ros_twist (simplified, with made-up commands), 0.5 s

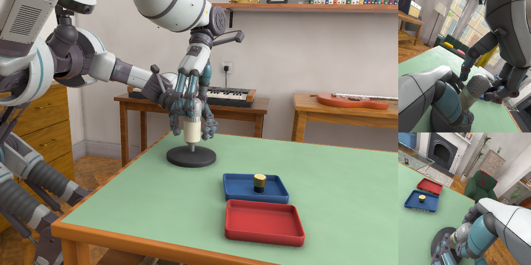R 653 -204 148, 1 0 -100, -30 -95 0, 54, tips 22 21 153, 30 95 155, 6 96 154. L 647 -202 82, 15 -88 -44, -99 -17 0, 57, tips 21 -19 153, 30 -96 155, 6 -96 154. Camera 780 -1011 323, -13 95 -29, 99 15 3

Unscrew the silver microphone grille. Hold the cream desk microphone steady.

right_twist: {linear: {x: 0.000, y: 0.000, z: 0.000}, angular: {x: 0.00, y: 0.00, z: 0.00}}
right_gripper: {position: 0.025}
right_thumb: {thumb_x: 0.004, thumb_y: 0.041, thumb_z: -0.009}
right_index: {index_x: 0.000, index_y: -0.030, index_z: -0.007}
right_middle: {middle_x: 0.000, middle_y: -0.014, middle_z: -0.005}
left_twist: {linear: {x: 0.000, y: 0.000, z: 0.000}, angular: {x: 0.00, y: 0.00, z: 0.00}}
left_gripper: {position: 0.027}
left_thumb: {thumb_x: 0.002, thumb_y: -0.028, thumb_z: -0.003}
left_index: {index_x: 0.000, index_y: 0.025, index_z: -0.003}
left_middle: {middle_x: 0.000, middle_y: 0.014, middle_z: -0.002}
